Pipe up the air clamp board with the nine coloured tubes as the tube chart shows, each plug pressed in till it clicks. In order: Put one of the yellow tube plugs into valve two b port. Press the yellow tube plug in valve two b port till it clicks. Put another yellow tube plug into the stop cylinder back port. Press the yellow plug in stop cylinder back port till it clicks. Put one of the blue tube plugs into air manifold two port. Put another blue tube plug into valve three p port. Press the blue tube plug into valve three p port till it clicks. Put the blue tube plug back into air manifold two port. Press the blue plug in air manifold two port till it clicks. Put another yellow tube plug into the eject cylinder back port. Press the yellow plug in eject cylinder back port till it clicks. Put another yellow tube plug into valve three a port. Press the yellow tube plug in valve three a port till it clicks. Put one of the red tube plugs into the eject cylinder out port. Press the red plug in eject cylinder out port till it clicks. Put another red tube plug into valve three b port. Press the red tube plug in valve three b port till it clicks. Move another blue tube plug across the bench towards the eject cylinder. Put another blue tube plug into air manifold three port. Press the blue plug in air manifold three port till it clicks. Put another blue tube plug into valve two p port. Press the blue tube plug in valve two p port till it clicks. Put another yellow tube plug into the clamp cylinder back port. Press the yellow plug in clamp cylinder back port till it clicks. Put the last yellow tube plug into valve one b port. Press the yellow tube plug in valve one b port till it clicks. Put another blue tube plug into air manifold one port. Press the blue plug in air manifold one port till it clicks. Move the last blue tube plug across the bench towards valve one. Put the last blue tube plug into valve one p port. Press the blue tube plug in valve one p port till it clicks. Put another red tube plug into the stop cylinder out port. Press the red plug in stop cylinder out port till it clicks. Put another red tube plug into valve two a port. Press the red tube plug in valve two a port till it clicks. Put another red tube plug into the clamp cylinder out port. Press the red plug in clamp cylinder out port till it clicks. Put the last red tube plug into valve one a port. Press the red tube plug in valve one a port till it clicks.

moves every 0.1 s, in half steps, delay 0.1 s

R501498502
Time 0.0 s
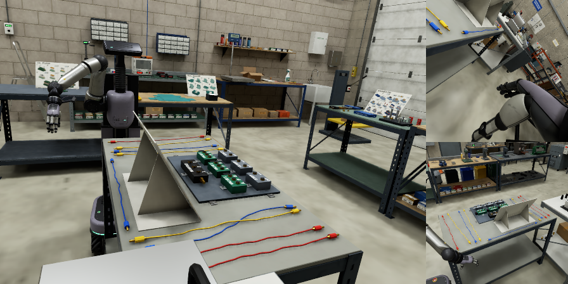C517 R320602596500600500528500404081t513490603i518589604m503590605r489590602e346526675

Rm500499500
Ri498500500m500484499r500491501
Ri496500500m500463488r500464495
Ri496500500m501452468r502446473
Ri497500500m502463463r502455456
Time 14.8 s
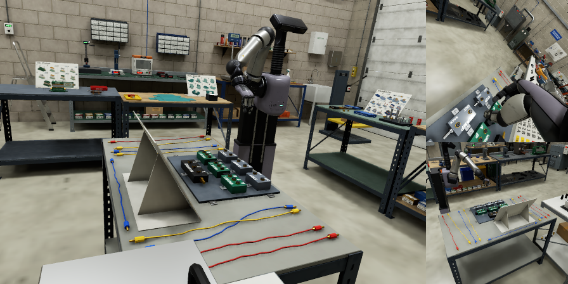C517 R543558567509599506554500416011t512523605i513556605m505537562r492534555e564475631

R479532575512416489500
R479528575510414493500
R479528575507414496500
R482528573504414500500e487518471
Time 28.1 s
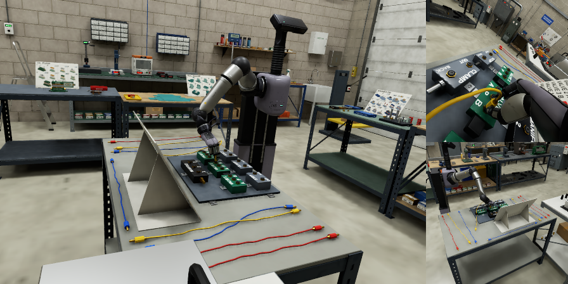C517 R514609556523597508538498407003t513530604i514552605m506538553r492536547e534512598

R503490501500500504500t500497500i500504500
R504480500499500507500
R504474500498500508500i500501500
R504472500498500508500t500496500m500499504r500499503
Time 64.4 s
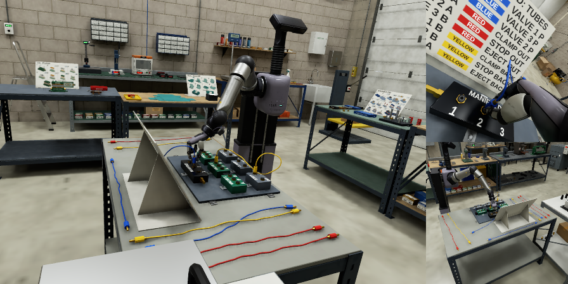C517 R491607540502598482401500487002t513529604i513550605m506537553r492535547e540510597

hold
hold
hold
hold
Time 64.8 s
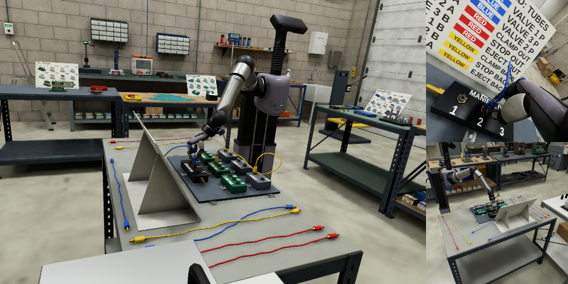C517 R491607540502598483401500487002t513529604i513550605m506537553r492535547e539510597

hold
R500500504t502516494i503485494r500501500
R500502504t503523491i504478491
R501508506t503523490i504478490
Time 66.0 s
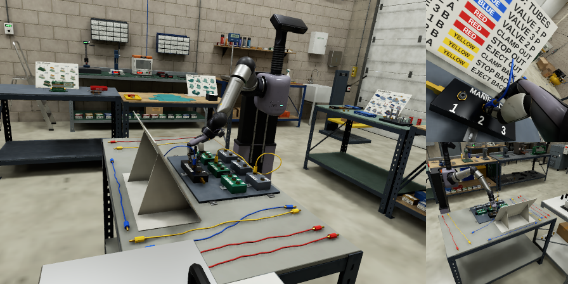C517 R491609540502598482401499487001t514530604i513550605m506537553r492536547e540512596

R500496500t500499500i500501500
R502496499t500498500i500502500
R502488499t500497500i500503500
R502482499t500497500i500504500
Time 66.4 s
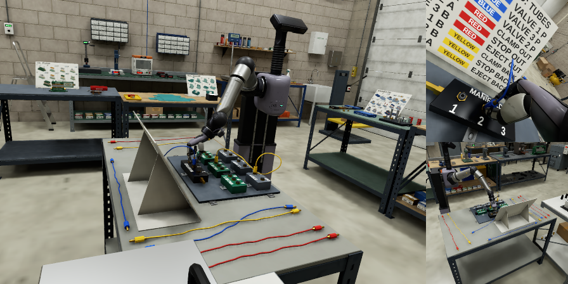C517 R491609540502599483401500487005t514527604i513552605m506537553r492536547e540511597

R503474501t500495500i500505500m500501503r500499504
R503474501t499496500i499503500m500500505r500497505
R503478501m500500506r500498506
R503484501m500500505r500499505
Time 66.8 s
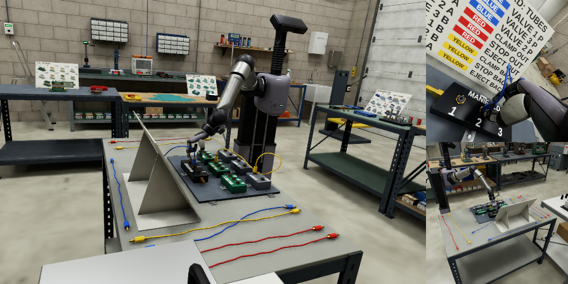C517 R491605540502598483401500487012t513522604i513557605m506537556r492534550e539509598

Rm500500502r500500504
Rm500500502
hold
hold
R501496502502500499500t500504500i501496500m499499502
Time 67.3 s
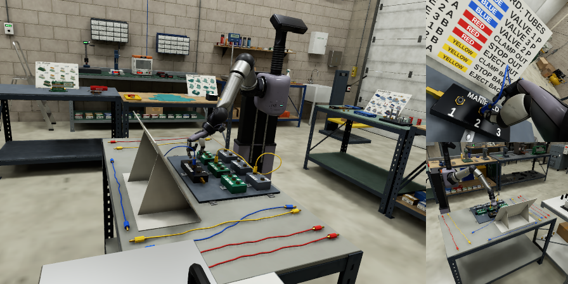C517 R491604540502599483401500487012t513522604i512557605m506537560r492534555e539508598

hold
R501496502t500504500
Rt500504500i500496500
Rt500504500
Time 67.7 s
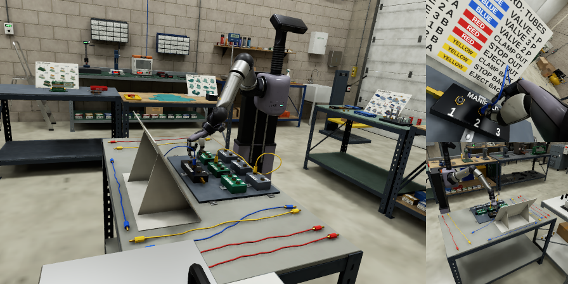C517 R491603540503599484401500487006t513526604i513553605m505536562r492534555e538508599

R501498502503500501500i500496500
R501504502t499500500i500499500
R501514502t500505498i501494498e494512497
R502526504t499502500i500498500e498520492
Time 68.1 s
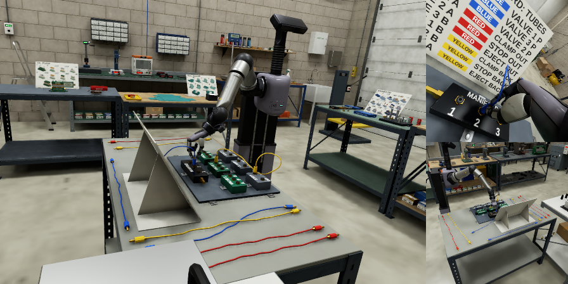C517 R491604540502599485401500487002t513529604i513550605m505536562r492534555e538508599

R503536505t501506498i501494498e502526487
R503540505m500500498r500500498e504528486
R500542504e504528486
R500530500t500507498i501492497r500500498e502518492
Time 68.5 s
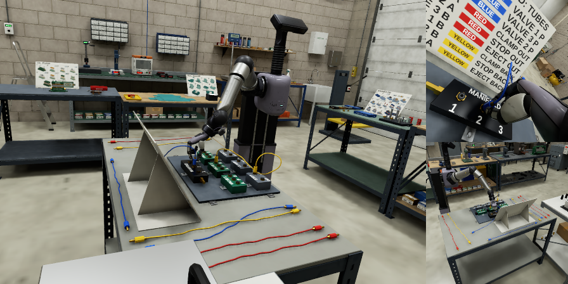C517 R491608541502599484401500487002t513528604i513550605m505536561r492534554e538511597

R503510501t500509498i501491498m500500498r500500498
R504486503t500511497i501491497m500500498
R503468501t500512497i501490497m500500498r500501498
R502468499t501512496i502488496m500500498
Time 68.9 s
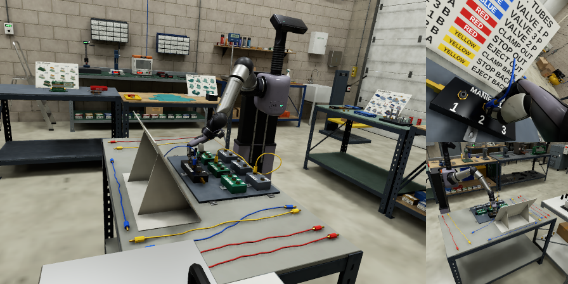C517 R491609540502599485401500487002t513528604i513550605m505536559r492534552e538512597

Rt501514495i502486495m500500498r500501498
Rt502515495i503485495m500500498
Rt501512496i502488496m500500497r500500498
R500498500t501510497i502490497r500500498
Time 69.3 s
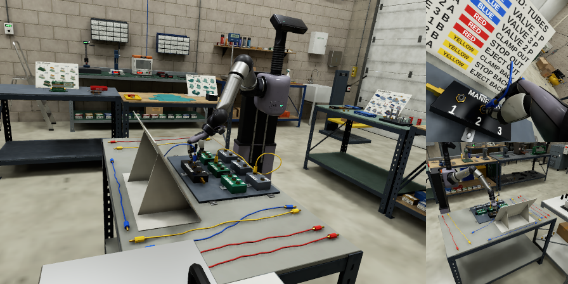C517 R491606540502599485401500487002t513529604i514550606m505537557r492535550e537509598

Rm500500498
Ri501489496m500501498r500501498
hold
Rt501507498i501493498m500500499
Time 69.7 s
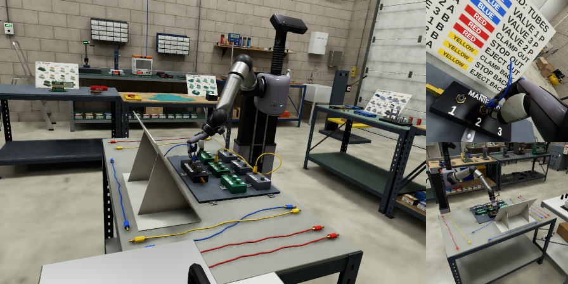C517 R491606540502599485401500487003t513528604i513550606m505537554r492536548e537509598

Rt500502500i501499500m500499501r500499501
Rt500499500i501501500
Rt500498500i500503500
R501492506t500497500i500503500
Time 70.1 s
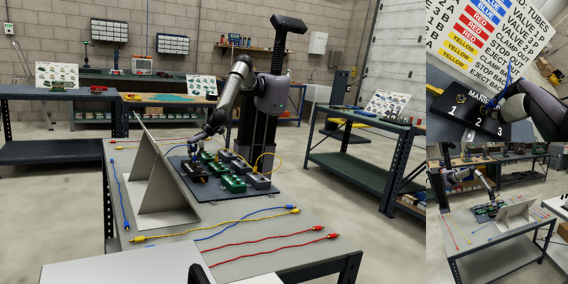C517 R491606540502599485401500487004t512527605i514552606m505536555r492535548e537509598

R500476521t500495500i499505500m500500501r500500501
R497452533503500501500t500496500m500500504r500499504
R496420543507498501500t500498500r500499505
R485400549514494501500i499500500r500499505e470422563
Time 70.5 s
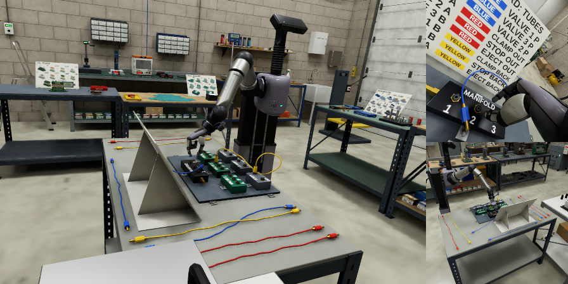C517 R490601543502599486401500487011t512523605i513556606m505536557r492534551e538506600

R455404560525488505500m500500502e445432572
R421424574533482507500m500500502r500500502
R397456587541478510500
R386478592547476511500m500500502r500500501
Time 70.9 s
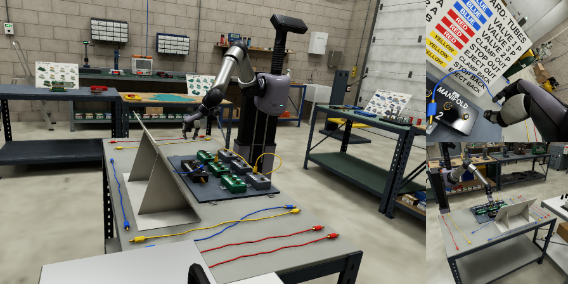C517 R482586554500600500402500480011t512523605i512556606m505536559r492534555e531494611

R384492593550474514500m500500502e440512532
R382498594552472517500e448518521
R382502594553472519500e456524512
R383506596552472522500m500501501e466528500
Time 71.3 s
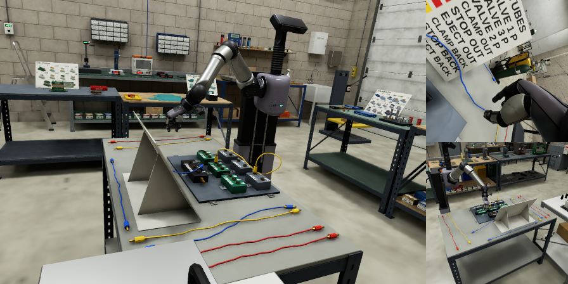C517 R461585570490595528406500465011t512523605i512556606m505536561r492534555e520495617

R385518595552472525500e474536489
R389536593547472525500e478550476
R397562587543474525500e478570462
R407580577537478523500e478588455
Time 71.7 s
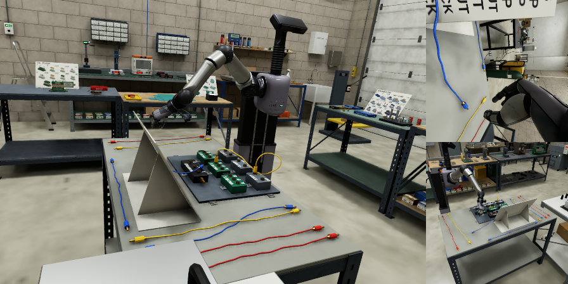C517 R441588587471581551413501450011t512523605i512556606m505537562r492534555e515500616

R428588561528482519500e478594459
R449582545519488515500
R469564530512492510500
R481544519
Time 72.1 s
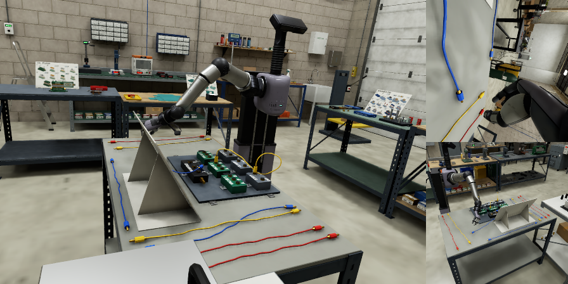C517 R428602597458568560419501442011t512523605i512556606m505537562r492534555e512515609

R490526512
R495514507
hold
hold
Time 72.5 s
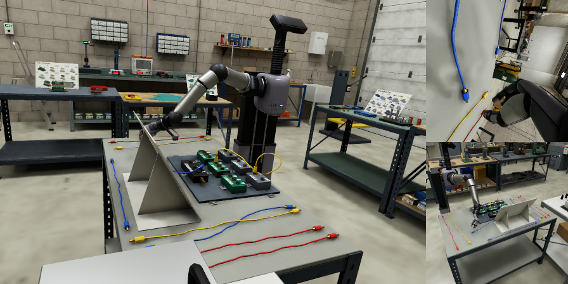C517 R426607599456567560419500441011t512523605i512556606m505537562r492534555e510521608

hold
R503520501500498500500
R500542500500496500500
R500564500500496500500
R500570500500496500500
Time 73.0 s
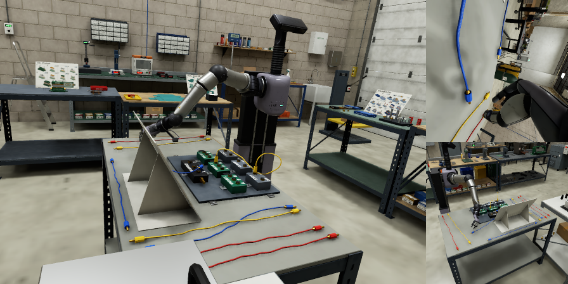C517 R426610599456567560420500440011t512523605i512556606m505537562r492534555e509524608

R503562501e486554503
R503548501e486542508
R503530501
R501516502
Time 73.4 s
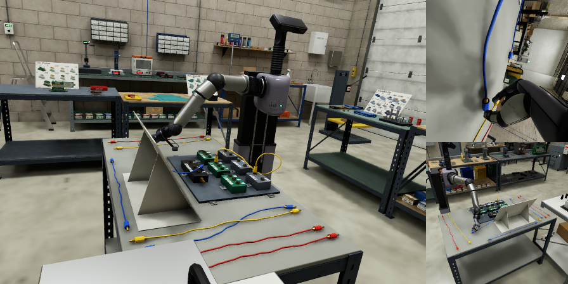C517 R426621599455566559421501439011t512523605i512556606m505537562r492534555e507533608

hold
hold
R503500501
hold
hold
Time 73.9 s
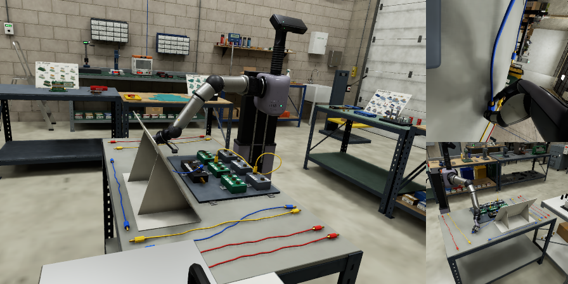C517 R425624599455566559421501439011t512523605i512556606m505537562r492534555e507535608

hold
Rt500506500i501493500
R503498501497500499500
Rt500506500i501492500
Rt500506499i501492499
Rt501504499i501493498
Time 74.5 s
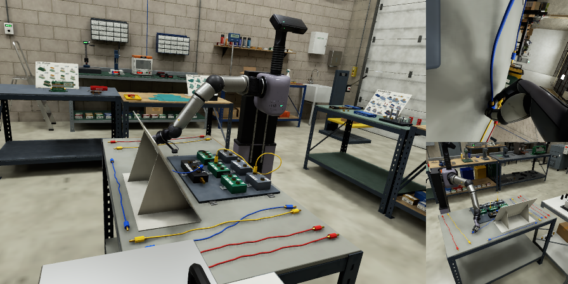C517 R426624599455567559421500439005t512527605i513552606m505537562r492534555e507535608

Rt501508497i502490496m500500498r500500499
Rt502512496i503486495m500500497r500500497
hold
Rt501512496m500500497
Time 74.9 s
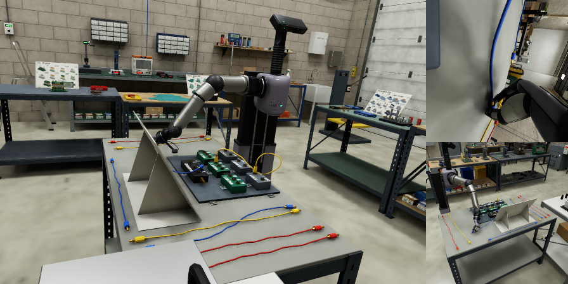C517 R426624599455567558421500439003t513528605i513550606m505537561r492534554e507535608

R503488501t501514495i502484494m500500497r500500498
R503466501r500500498
R500432500496498497500t501512496i501486494m500500497r500500498
R501398502488494490500t501508498i501490497r500500498
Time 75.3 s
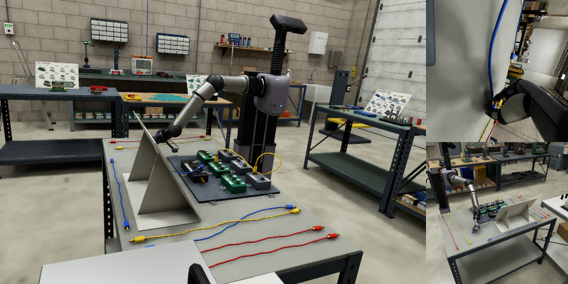C517 R426622599455567558421500439002t512529604i514550606m505537557r492534551e507533608

R504372503479492482500t501507498i501491497m500500498r500500498
R508356507468490474500t502509497i502490497m500500498
R527356504459488465500t502511497i502489496m500500498r500501498
R561372499453486459500t502513496i502487495
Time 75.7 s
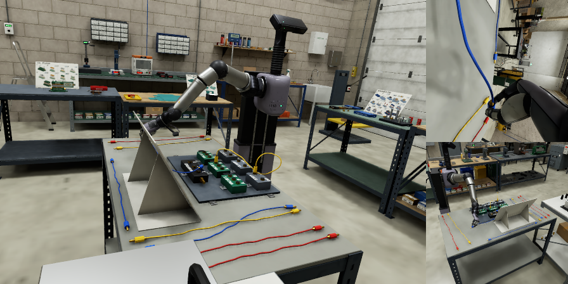C517 R426603598459577549424500435003t512528604i513550606m505537555r492534549e510515611

R595402490450486452500t502514496i502486495m500501498
R621438485448484449500t502516495i502485494r500501499
R636466480448486444500e509426597
R644486473447486442500t502515495e514450565
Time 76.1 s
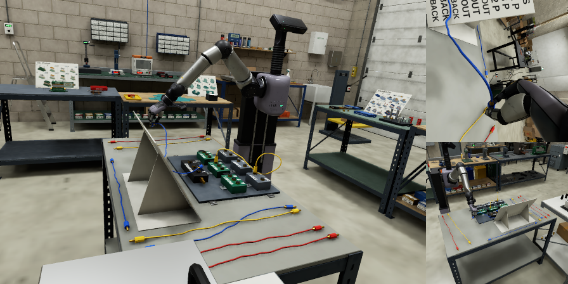C517 R439586596478595522430500429003t513528605i513549606m505538553r492535548e513493627

R645496470448488441500i503485494r500501499e527470517
R646500468448490441500e533482485
R646500468451492442500e533494464
R646502468455492445500e533504451
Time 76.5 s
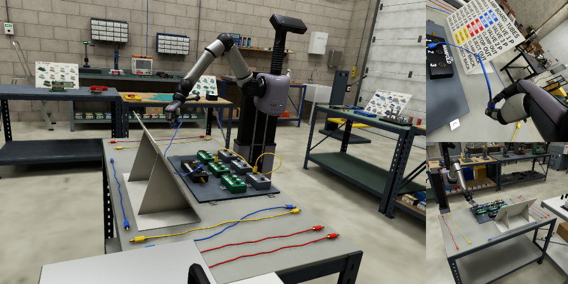C517 R464585591511599491436501424003t513528605i514549606m505538552r492536547e517485634

R646510468457494448500e531516438
R644524469460496451500e523530429
R626542474468498461500e497540443
R596558481477498469500e469548462
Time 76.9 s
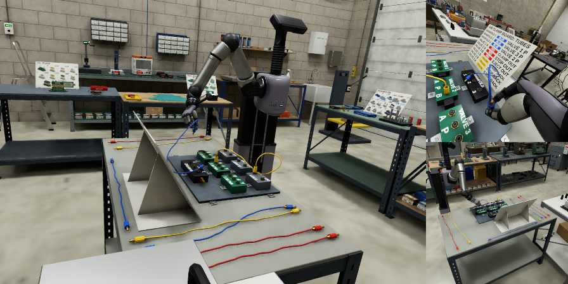C517 R490586585541585468438500421003t513528605i514549606m505538552r492536546e522487625

R560562489485500481500t502513496i501487495
R531556495t502508497i500492497
R513540500t502507498i500493498m500499501r500500501
R507524501
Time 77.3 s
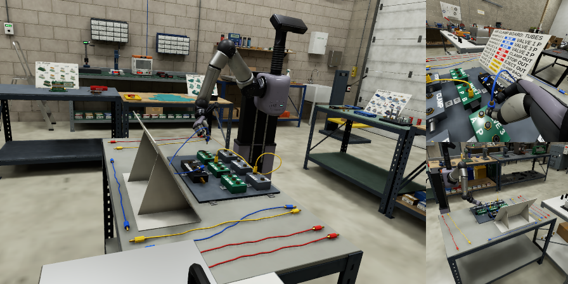C517 R502595582552575459439500421003t513528605i513549606m505538552r492536546e517495620

R504512500m500499502r500499502
hold
hold
hold
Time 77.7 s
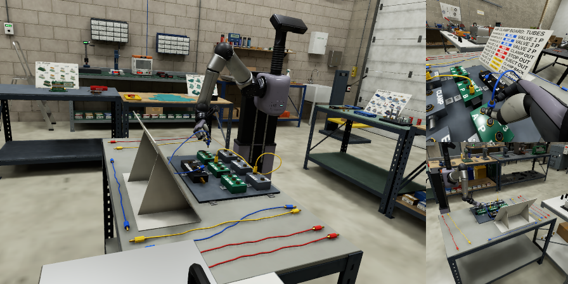C517 R503599582553575459439500421003t514528604i513550606m505537554r492535548e515497619

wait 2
R501506502496498505500
R501516502492498511500t499507498
R501526502490500512500
R501530502
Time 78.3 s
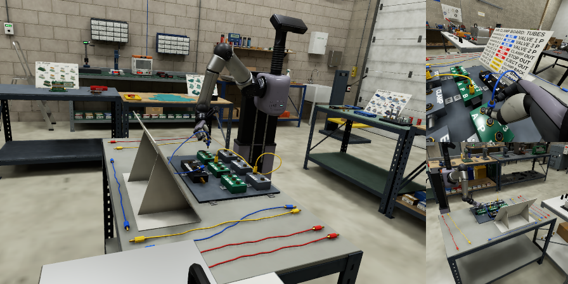C517 R503600582551575458439497421003t514528604i513550606m505537554r492535548e514499619

R501528502
R501524502499500503500
R501518502
R503514501
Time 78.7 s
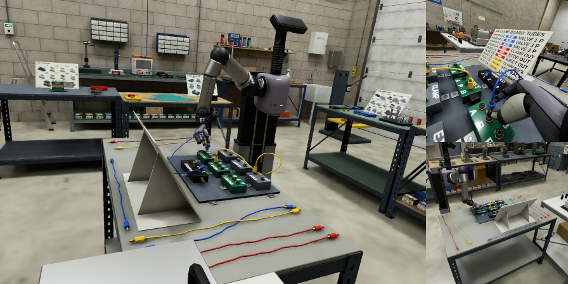C517 R503605582548576456439493421003t513528604i513550606m505537554r492535548e510503619

R503508501502500504500
R504506500506500508500
R504502498515502519500t500508498i502491497
R507500496524504533500t500509497i502489496
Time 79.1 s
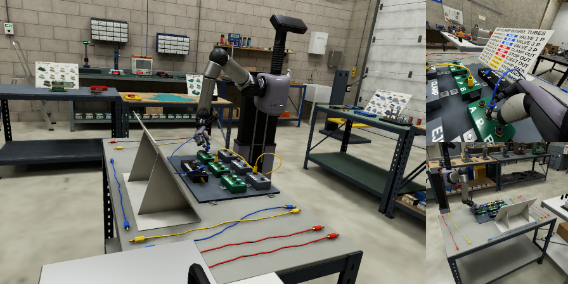C517 R503606582547577457439492421003t513528604i513550606m505537554r492535548e509504618

R509498495531504542500t499511497i502488496m500501499r500501499
R509498495535504545500t499512496i502487495
R509498495538504546500t499514496i502486495
R507500496534506543500t499515495i502485494m500500499
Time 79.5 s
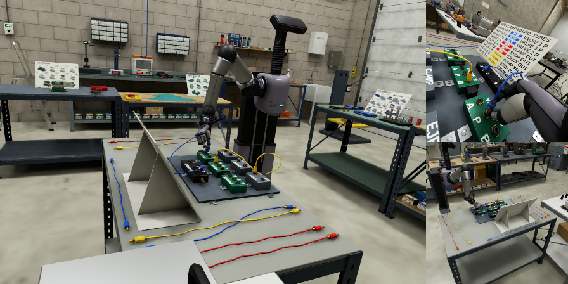C517 R503606581529590469439492421003t514528604i514549606m505538554r492536548e521499613

R506500499526504532500r500500499
Rt501515495i503484494
Rt501515495
hold
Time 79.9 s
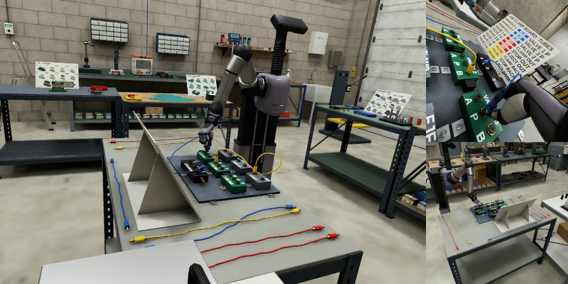C517 R504607581510598483439492421003t513528604i513549606m505538553r492536547e536497606

hold
hold
hold
hold
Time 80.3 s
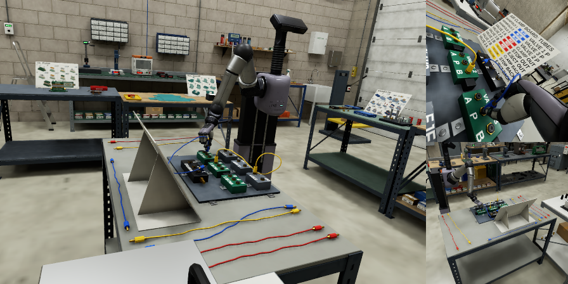C517 R503607581509598484439493421003t514528604i515549606m505538553r492536547e537497606

hold
R501502502t501518493i502482492
R501504502t502524490i503475488
R501508502t502525489i504475487
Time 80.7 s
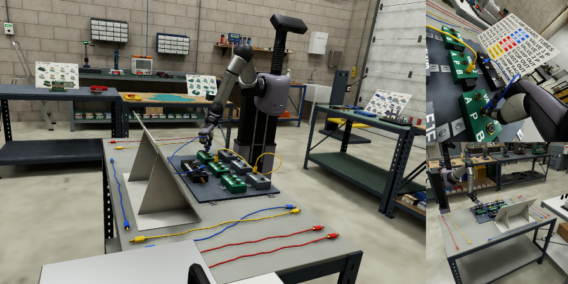C517 R503607581509598484439493421003t514528604i514549606m505538553r492536547e537497606

R502514504
R502516504
R501516502
R502512504
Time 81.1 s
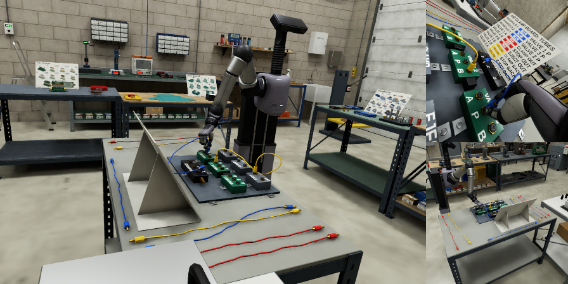C517 R503608581509598483439492421002t514529604i513549605m505538553r492536547e536498605

hold
hold
hold
R501506502
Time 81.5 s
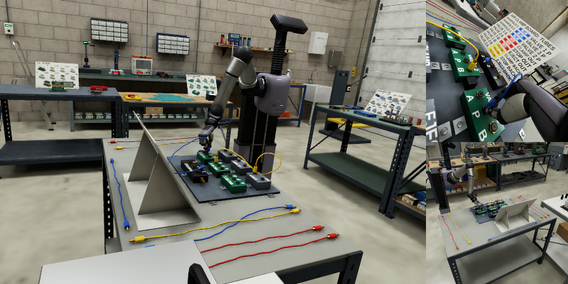C517 R503609581509598483439492421002t514529604i513549606m505538553r492536547e536499605

hold
hold
hold
hold
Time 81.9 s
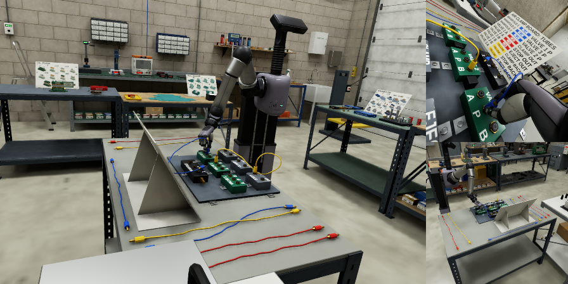C517 R503610581509598484439492421002t514529604i513549606m505538553r492536547e536499604

hold
hold
hold
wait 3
Rt501523490i504476488
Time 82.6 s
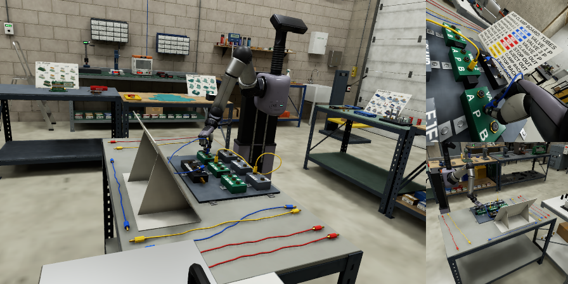C517 R503610581509598484439493421002t514529604i513549606m505538553r492536547e536499604

Rt501521492i504478490
Rt501518493i503480491
Rt500516494i502483493
R503498501t500510497i501490496m500500502r500499502
R504498500501500502500t499500499i499500499m500499504r500499505
Rt499494500i500506500m500499508r500498508
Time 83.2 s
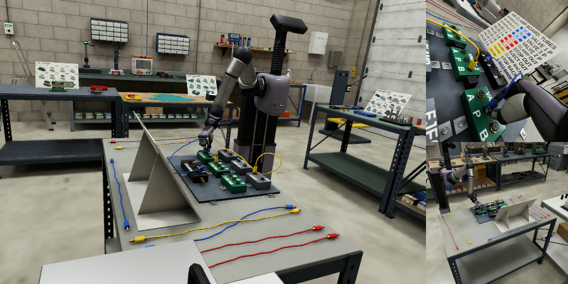C517 R503610581509598484439493421003t514528604i513549606m505538553r492536547e536499604

R499492503t499494500i499507500m500499507
R488478511502500499500t499494501
R478454518504500498500t500497500r500500502
R470424525504500495500t500499500i500501500m500500502
